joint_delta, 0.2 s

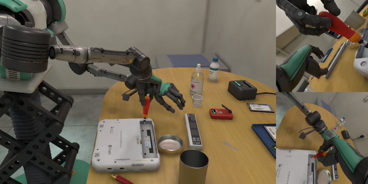R joints 105 61 -113 106 107 -40 -29, 489 -166 130, -1 -1 -100, 45 89 -2, 12, tips 17 33 124, 24 57 125, 4 63 124, -10 43 56, -22 42 51. L joints 32 2 -42 75 -6 -12 8, 618 -116 70, 68 -27 -69, -45 59 -67, 44, tips 15 -17 124, 23 -76 125, 6 -76 125, -10 -40 66, -22 -39 59. Torso joints 240. Camera 439 -1012 574, 2 90 -43, 100 -3 0

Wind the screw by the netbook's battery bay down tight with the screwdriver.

R439451574393657363176488t498524490i499496498m501482491r500500500l500500500 L500500500499500501500501t500500500i500500500l500500500
